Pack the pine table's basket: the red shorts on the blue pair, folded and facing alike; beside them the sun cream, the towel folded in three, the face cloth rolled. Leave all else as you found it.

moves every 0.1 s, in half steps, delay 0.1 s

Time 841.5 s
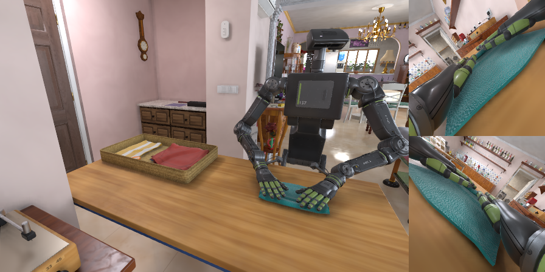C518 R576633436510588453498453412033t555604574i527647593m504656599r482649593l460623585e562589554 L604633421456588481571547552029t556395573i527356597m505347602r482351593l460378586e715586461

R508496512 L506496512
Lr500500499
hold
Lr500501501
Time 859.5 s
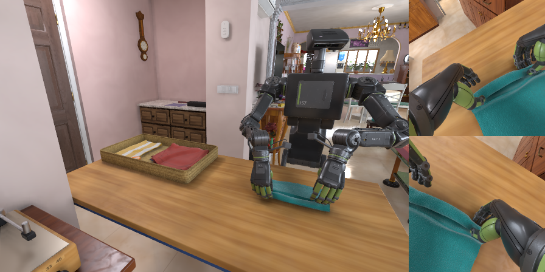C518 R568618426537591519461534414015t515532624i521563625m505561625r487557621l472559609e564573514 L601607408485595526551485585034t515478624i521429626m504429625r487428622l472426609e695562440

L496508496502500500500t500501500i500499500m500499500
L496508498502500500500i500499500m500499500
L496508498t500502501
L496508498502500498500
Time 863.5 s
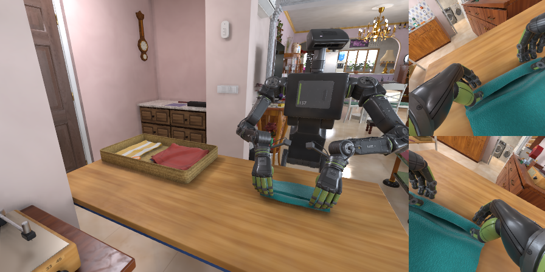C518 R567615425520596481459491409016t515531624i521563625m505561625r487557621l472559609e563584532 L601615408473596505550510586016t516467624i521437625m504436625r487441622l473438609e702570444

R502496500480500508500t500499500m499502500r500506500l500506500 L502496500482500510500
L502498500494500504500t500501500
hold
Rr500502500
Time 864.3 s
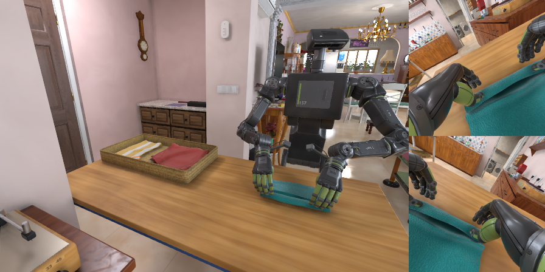C518 R567615424514593467460474412017t515530624i521563625m504562625r487563621l472565609e564587538 L600614407465593492549526583018t515470624i521437625m504437625r487436622l473435609e705574447

R500498498474500512500 L500496500476500514500
R500498498474500512500 L498498500476500514500
R500498498474500512500 L498498498474500514500
R498500498474500512500 L500500498474500514500
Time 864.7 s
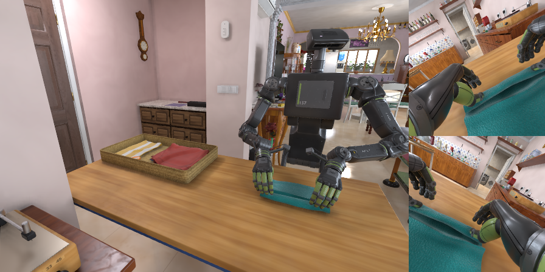C518 R566614423506587451463456418017t515530624i521563625m504562625r487563621l472565609e568591543 L600614406456587477545544578018t515470624i521437625m504437625r487436622l473435609e707580453

R498502498474500512500 L500502498476500514500
R500504498474500510500 L500504500476500514500
R500506498476500510500 L500506500476500514500
R500504498476500510500 L500506500476500514500e486534550
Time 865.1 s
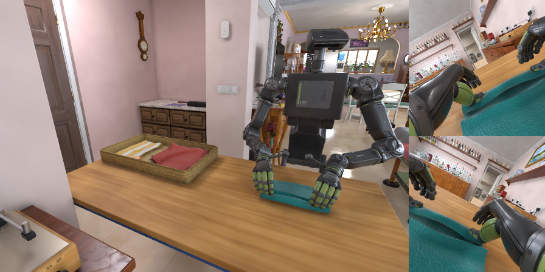C518 R565614422499576435467438428017t515530624i521563625m504562625r487563621l472565609e576596547 L599614405447576462540562568018t515470624i521437625m504437625r487436622l473435609e708587462

R500504498476500510500 L500504498476500514500
R500504498478502510500 L500504500480500512500
R500502500 L500504502488500506500
R500500502496500502500
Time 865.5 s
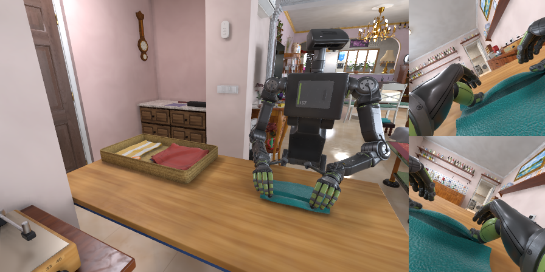C518 R565615421493563423473425440017t515530624i521563625m504562625r487563621l472565609e587599546 L599615404440563451533575557018t515470624i521437625m504437625r487436622l473435609e705594472

R500498500
hold
hold
hold
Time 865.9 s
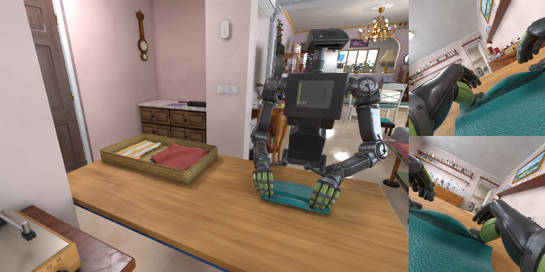C518 R565616420493562422473423442017t515530624i521563625m504562625r487563621l472565609e588599546 L599615404440562449533577555018t515469624i521437625m504437625r487436622l473435609e704595473

hold
L500496500
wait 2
R500494500508500496500t500497500i500503500m500504500r500504500l500504500 L500494500508498496500t500504500i500497500m500497500r500497500l500497500
R500490500518500492500t500490500i500510500m500510500r500510500l500510500 L498490498518498492500t500512500i500490500m500490500r500490500l500490500
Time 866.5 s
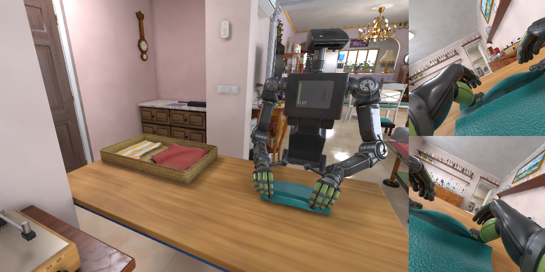C518 R565616420493563422473424441018t515530624i521563625m504563625r487563621l472565609e588599546 L598615404440563450533576556018t515469624i521437625m504437625r487436622l473434609e704595473

R500490500522500490500 L498488498520500488500t500513500i500491500
R502492500522500490500 L500492498520502486500t500507500
R500494498524500490500 L500496498524500486500t500503500m500498500
R500496496528500488500 L498496498528500486500
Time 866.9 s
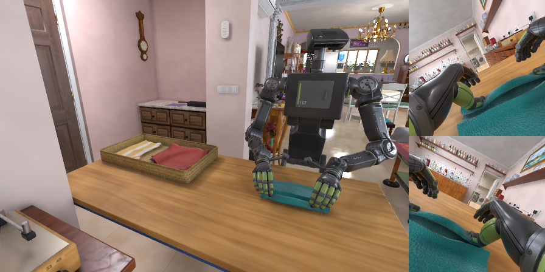C518 R565615420498575434468437430036t515521624i521573625m504572625r487573621l472575609e579596546 L598614403447574460539564566038t515480624i521428625m504427625r487427622l473425609e706590465

R498498496530500486500 L498496498528500484500
R498496496528500486500 L498498496528500484500t500500501
R498496496528500488500e456464466 L498498496528500484500t500499500e486452450
R498498496530500488500 L498498496530500484500
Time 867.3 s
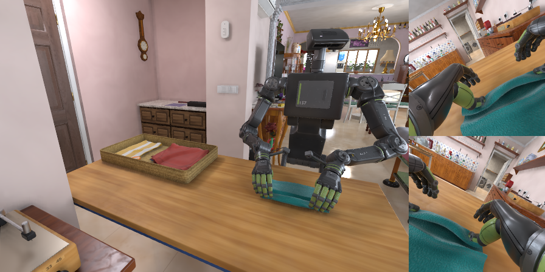C518 R565615420506587451462457418037t515521624i521573625m504572625r487573621l472575609e568590541 L598614403456587477545544578038t515480625i521427625m504427625r487426622l473425609e705582455

R496498496530500488500 L498498496530500484500
R498498496530498486500 L498498498528502484500
R498500496530500486500 L498500498528502484500
R500502496530500486500 L498502498530500484500
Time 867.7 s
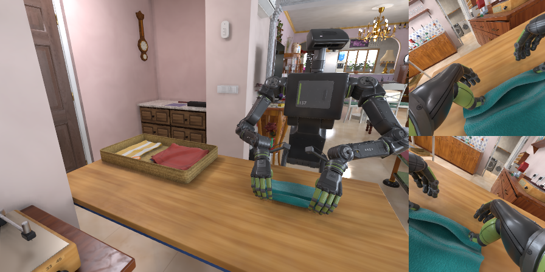C518 R564616419516595472459480411037t515521624i521573625m504572625r487573621l472575609e562583532 L598615402468595496550520584037t515479624i521427625m504427625r487426622l473425609e701572446

R500504498530500488500 L498504498530500484500
R500504498530500488500 L498504498530500484500
R498504498530500486500 L498504500530500484500
R500504496528500488500 L498504500526500484500
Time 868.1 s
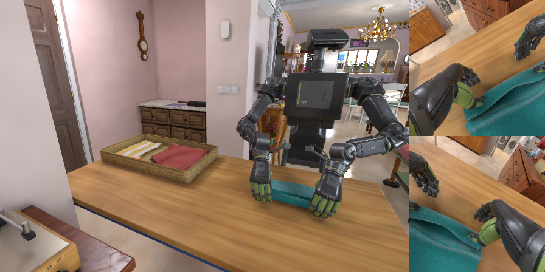C518 R564618419526596494458505409037t515521624i521573625m504572625r487573621l472575609e561577523 L597617402480596518551495586037t515479624i521427625m504427625r487426622l473425609e693566443

R500500498518500492500 L500502500516500490500
R502498502
hold
L502496504
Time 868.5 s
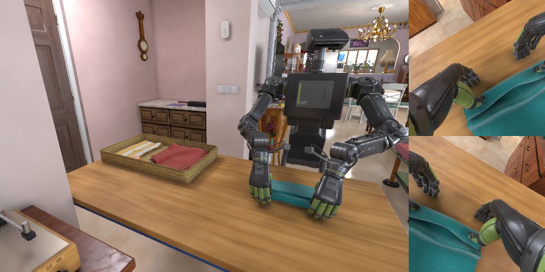C518 R565618419531595504459517410037t515521624i521573625m504572625r487573621l472575609e562572516 L597618402486595528550483585037t515479624i521427625m504427625r487427622l473425609e687563442

hold
hold
R500492500504500500500t500505500i500496500m500496500r500496500l500496500 L500492502504500498500t500495500i500504500m500505500r500505500l500504500
R502484500506500498500 L500486502506500496500t500496500i500502500m500501500r500506500l500506500
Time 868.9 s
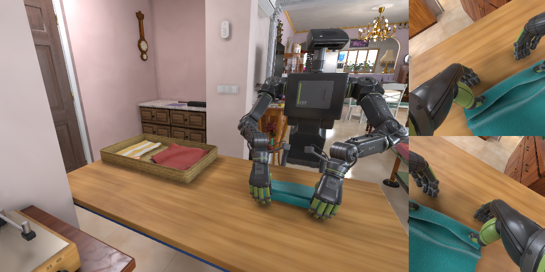C518 R564618419531595504459517411037t515521624i521573625m504572625r487573621l472575609e562573516 L597618402486595528550483585037t515479624i521427625m504427625r487427622l473425609e687563442

R502480500508500498500t500501500i500499500m500500501r500495500l500495500 L502482502506500496500i500504500m500504500r500504500l500504500
R502484504508500496500t500504500i500499500m501500500r500495500l501495500 L502484504508500496500t500496500m500501500r500505500l500505500
R504490508510498496500t500499500i500501500r500499500l501498500 L504488508510500494500t500501500i499500500m500499500r500501500l500501500
R506496512512500494500t500504500i500497500m500498500r500497500l500497500 L508496512512500492500t500495499i500503499m500501499r500504500l500504500
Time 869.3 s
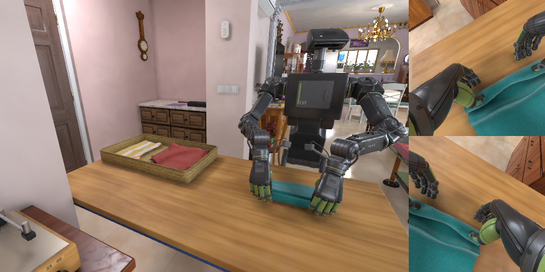C518 R565615419533594510460524412030t515525624i521570625m504570625r487567621l472569609e562570513 L597615403489594533549476584028t515474624i521432625m504431625r487433622l472431609e685561441

R508498514514500494500t500509498i500494499m500497499l500498500 L510500514512500492500t500501500i500501500m500501500r500497500l500498500
R506498514512500496500t501513497i500492498m500496499 L508498516512500494500i501500500
R506502510502500500500t500497500i500501500m500500501r500503500l500504500 L506500512502500500500i500499501r500497500
R504506506492500504500t499492502m500501501r500504500l500504500 L504504508492500504500i500499500e516504498
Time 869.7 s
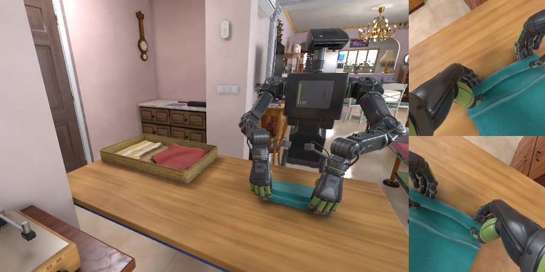C518 R566615422536591518461533414016t516535622i521564624m504567624r487565621l472567609e563568511 L599615406494591541548467581028t515474624i521432625m504431625r487431622l472430609e683560441

R504508506488500506500 L504508506488500506500
R502506506488500506500 L504506504488500508500
R502506506488500504500t500499500 L504508506488500508500
R504506506488500504500 L504508504488500506500
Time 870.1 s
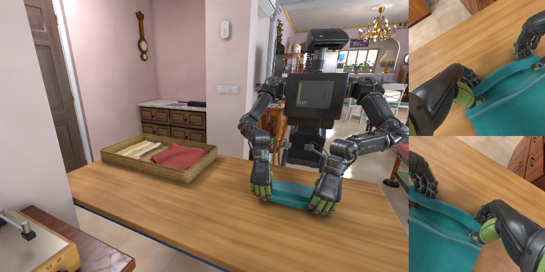C518 R566617423533594511460524412028t515525624i521568625m504568625r487569622l472571609e562572515 L599617406489594533549476584029t515475624i521432625m504431625r487431622l472430609e688562441

R502504504492500504500
L502500502498500502500
hold
Lr500499500
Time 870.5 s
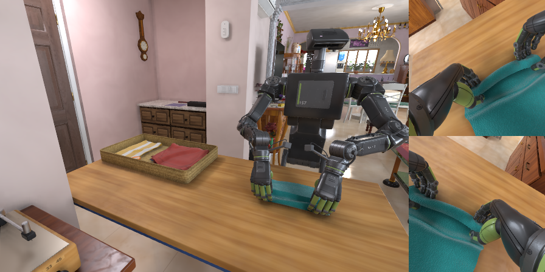C518 R566618423531595506459519411028t515525624i521568625m504568625r487569621l472571609e561574519 L600617407487595529550481585028t515475624i521432625m504432625r488432622l472430609e690563441

R500500502502500498500t500503500i500497500m500498500r500497500l500497500 L500500500502500498500t500497500i500503500m500503500r500502500l500502500
R498498496512500494500t501504499i500499500m499500500r500495500l500495500 L498500496512500492500t500496499i500501500m500501500r500505500l500505500
R496498492520500490500t500503500i500498500m500498500r500498500l500498500 L498498494520500488500t500497500i500503500m500502500r500502500l500502500
R498498494508500496500t500504499m500500501r500496500l500496500 L500500498508500496500t500496499r500504500l500504500
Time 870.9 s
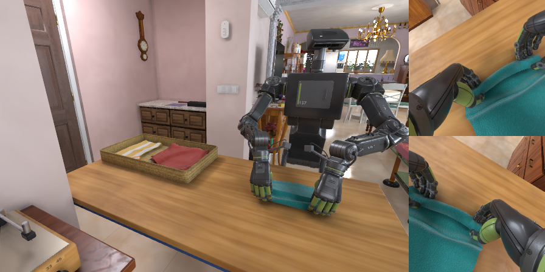C518 R566618422533594512460525412023t515528624i521566625m504566625r487565621l472567609e562573516 L599617406490594534549475583024t515472624i521433625m504434625r488435621l472433609e688562441

R502500502488500504500t500500501m500500501r500501500l500501500 L502500502490500506500t500500501r500499500l500499500
R504500508478500510500t500503499i500499500m500500501r500497501l500496500 L506502506480500512500t500497499i500502499r500503500l500504500
R504500508476500510500t500498500i500501500r500502501l500501500 L504502506476500514500t500492498i500504499m500501500
R502504504476500510500t500499500i500500501m500501500r500503500l500502500 L504502504478500514500t501491498i500505499m500502500r500503501l500504500
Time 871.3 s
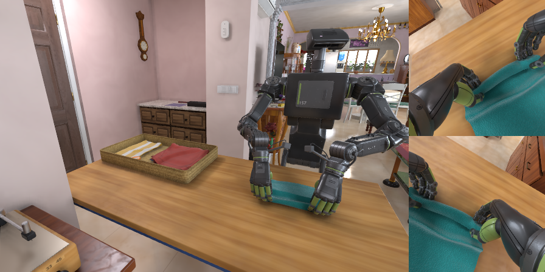C518 R566618422530595504459517410020t515530624i521565625m504565625r488563622l472565609e562574518 L599618406486595527550483585019t515470624i521436625m504436624r488438621l472435609e689563441

R502504504478500510500r500504500 L502502504480500512500t500495499i500503500
Ri500499500r500504500 L502502504488500508500t500499500r500502500l500502500
R502500502496500502500m500502501 Lt500502501
Lt500503501i500499500r500501500l500502500
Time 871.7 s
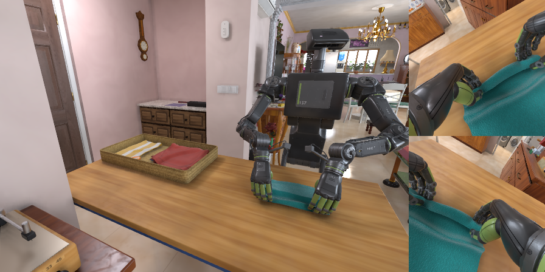C518 R566619422525597493459504409022t515528624i521565625m504565625r488566621l472568609e561578524 L599618406479596516551496586010t516463622i521439624m504438624r488441621l472438609e695567443

L500500502500500500500t500504501r500501500
Li500499501m500500501
Rt500504500i500496500m500496500r500497501l500494500 Lt500501501
R502500504r500496500 L502500504t500496499i500503499m500501500
R504500506t500504500i500496500m500495500r500495500l501494500 L504500508t500491498i500505499m500502500r500501500l500501500
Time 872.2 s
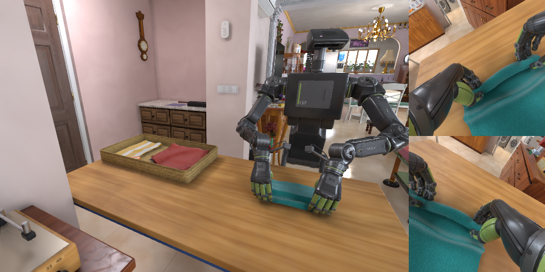C518 R566619422525597492459503409019t515530624i521563625m504563625r488565622l472565609e561578525 L599618406479597516551496586013t516466624i521438625m504438625r488442621l472440609e695567443

R504500510t500504500i500495500m500496500r500495500l501494500 L506500510i500505499m500503500r500502500
R504500510502500498500m500496500r500496500l500494500 L506500508
Rt500504500i500495500m500496500r500495500l500494500e494496500 L504500506502500498500t500496499i499503499m500502500r500502500l501502500
Rt500505500i500494500m500496500r500495500l500494500 Lt500495499i499504499m500502500
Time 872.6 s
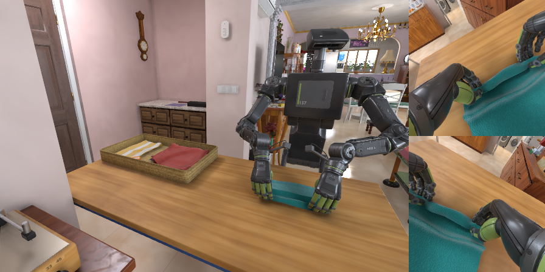C518 R567619423526596493459504409010t515533624i521559626m504558625r488559621l472557609e561579526 L600618407480597516551496586004t516460622i521442625m504441625r488443621l472441609e696567443

Ri500495500m500496500r500496500l500494500 L502500502500500500500r500502501l500502500
R502500502t500505500i500494500m500496500r500495500l500494500 Lm500502499
Rt500506500i500493499m500495500r500495500 Lt501495498i500505499m500503499l500502500
Rt500507499i500492498m500495500 Lt501494498r500501500
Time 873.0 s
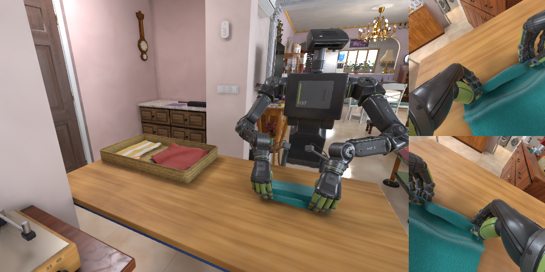C518 R567619423526596493459504409004t515536625i521554627m504554625r488553622l472550610e560578526 L600618407480597517551496586003t515460623i520442625m504442625r488446622l472443609e696567443

Rt500505499m500495500r500495500
Rt500504499i499496499m500494500r500496500
Rt500510497i499495498m500498498 Lr499501500l500501500
Rt501515496i499492498m500498498
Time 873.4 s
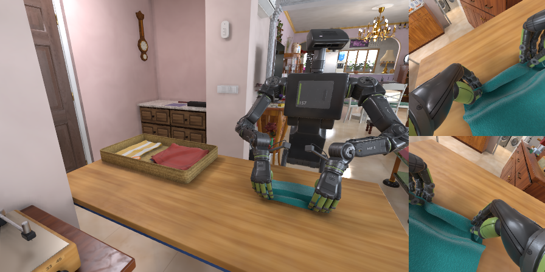C518 R567619423526596493459504409002t515534626i522552626m504551627r488548622l472549610e560578525 L600618407480597517551496586003t515460623i521443625m504442624r488446622l472444609e696567443

Rt501520494i499490496m500497497
hold
hold
R500494502 L500494500
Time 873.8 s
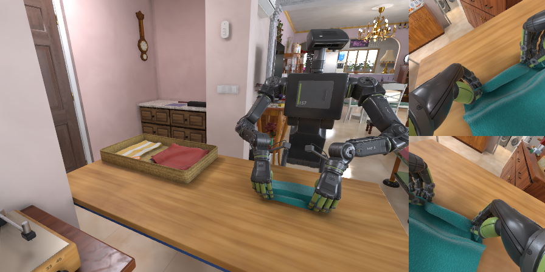C518 R567619423526596493459504409001t515535626i522551626m504552626r488548622l472549610e560578526 L600618407480597517551496586003t515460623i521443625m504443624r487447622l472445609e696567443

R500488502498500500500 L500486498
R500484500 L500482498
R500480500498500502500 L500478498498498502500e502488494
R498476496494500504500 L498478496494498504500i500505498
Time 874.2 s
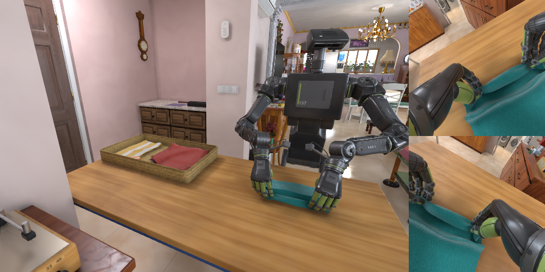C518 R566617423526596492459504409001t515535626i522551626m504552626r488547622l472549610e560578526 L600616407480597517551496586003t515460623i521443625m504443624r487447622l472445609e696567442

R496476492490500504500 L496478492490500506500
R496478490488500504500 L496480490490500506500
R496478490488500506500 L496478490490500506500
R494480490490500506500 L494478490490500506500
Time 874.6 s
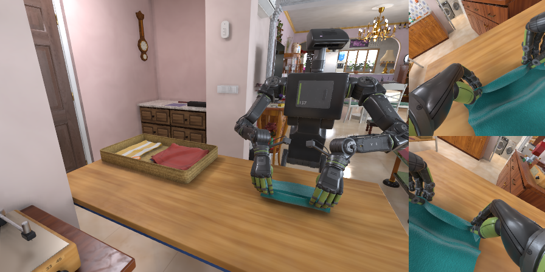C518 R565612421522596486459496409001t515535626i522551626m504552626r488547622l472549610e559577526 L599612404476597510550503586002t516460623i521443625m504443625r487447622l472445609e697565442

R494482490488500506500 L494480488488500508500
R494488486488500504500 L494488486488500508500
R494498486488500504500 L494498486490500506500
R492500484488500506500 L492504484490500506500
